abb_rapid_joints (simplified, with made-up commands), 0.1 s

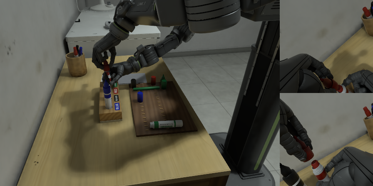R joints 19 16 -48 86 -36 -26 141, 571 19 828, 47 82 -33, 87 -50 1, 8, tips 13 24 105, 13 52 106, 6 37 55, -9 35 49, -18 35 45. L joints 78 22 -97 93 41 -71 82, 573 23 896, 0 -1 -100, -100 0 0, 15, tips 13 -24 104, 20 -51 106, 6 -52 105, -8 -36 47, -18 -35 43. Torso joints 734. Base. Camera 555 682 1195, -13 -83 -54, -99 16 -1
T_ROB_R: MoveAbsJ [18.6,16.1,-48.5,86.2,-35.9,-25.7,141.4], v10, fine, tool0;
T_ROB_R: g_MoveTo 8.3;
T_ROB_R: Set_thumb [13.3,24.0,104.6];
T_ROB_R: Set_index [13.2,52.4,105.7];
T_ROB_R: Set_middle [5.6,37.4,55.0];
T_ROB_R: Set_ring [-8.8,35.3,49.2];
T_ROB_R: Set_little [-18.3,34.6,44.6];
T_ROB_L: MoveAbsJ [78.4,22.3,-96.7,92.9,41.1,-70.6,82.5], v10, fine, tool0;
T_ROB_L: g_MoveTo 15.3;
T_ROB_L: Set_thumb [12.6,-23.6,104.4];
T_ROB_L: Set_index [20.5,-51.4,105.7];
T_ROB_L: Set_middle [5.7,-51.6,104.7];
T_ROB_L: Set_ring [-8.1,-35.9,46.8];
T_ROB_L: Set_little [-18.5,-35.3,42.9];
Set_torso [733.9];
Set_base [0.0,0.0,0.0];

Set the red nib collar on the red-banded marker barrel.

T_ROB_R: g_MoveTo 0.0;
T_ROB_R: Set_thumb [14.0,30.2,103.4];
T_ROB_R: Set_index [13.5,46.4,104.3];
T_ROB_R: Set_middle [5.6,37.0,54.5];
T_ROB_R: Set_ring [-9.0,35.5,49.1];
T_ROB_R: Set_little [-17.7,34.8,44.6];
T_ROB_L: MoveAbsJ [78.0,22.5,-96.8,93.3,40.0,-70.3,83.3], v20, fine, tool0;
T_ROB_L: g_MoveTo 0.2;
T_ROB_L: Set_thumb [13.6,-31.8,102.4];
T_ROB_L: Set_index [19.5,-46.5,104.3];
T_ROB_L: Set_middle [5.5,-48.1,103.4];
T_ROB_L: Set_ring [-8.2,-36.0,46.5];
T_ROB_L: Set_little [-18.2,-35.4,43.0];
